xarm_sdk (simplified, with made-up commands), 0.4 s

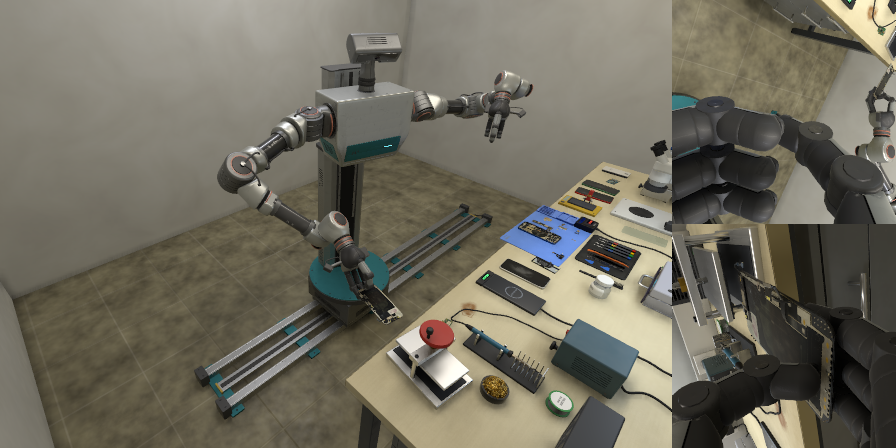R 647 -346 62, 87 5 -49, -49 -2 -87, 0, tips 0 9 119, 23 18 148, 0 21 147, -23 18 147. L 379 382 316, 39 -51 -77, 47 -61 64, 0, tips 0 1 145, 23 -11 108, 0 -11 108, -23 -11 108. Base. Camera 1277 -838 827, -72 42 -56, 49 87 2
right.set_servo_cartesian([647.1, -345.9, 62.4, -119.1, 0.3, -86.6])
right.set_gripper_position(0)
right.move_thumb(0.0, 9.3, 119.3)
right.move_index(23.0, 17.8, 147.9)
right.move_middle(0.0, 21.1, 146.5)
right.move_ring(-23.0, 17.7, 147.4)
left.set_servo_cartesian([378.9, 382.1, 315.8, 140.1, 0.0, 37.4])
left.set_gripper_position(0)
left.move_thumb(0.0, 0.8, 145.5)
left.move_index(23.0, -10.7, 108.1)
left.move_middle(0.0, -11.4, 108.4)
left.move_ring(-23.0, -10.7, 108.1)
base.move(0.0, 0.0, 0.0)

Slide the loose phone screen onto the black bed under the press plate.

right.set_servo_cartesian([658.1, -343.5, 47.7, -119.0, 0.5, -85.1])
right.move_thumb(0.0, 9.1, 120.1)
right.move_index(23.0, 17.5, 146.9)
right.move_middle(0.0, 21.2, 146.5)
right.move_ring(-23.0, 16.9, 147.1)
left.set_servo_cartesian([378.8, 382.2, 315.9, 140.1, 0.0, 37.4])
left.move_thumb(0.0, 1.0, 145.4)
left.move_index(23.0, -10.8, 108.1)
left.move_middle(0.0, -11.3, 108.2)
left.move_ring(-23.0, -10.8, 108.1)
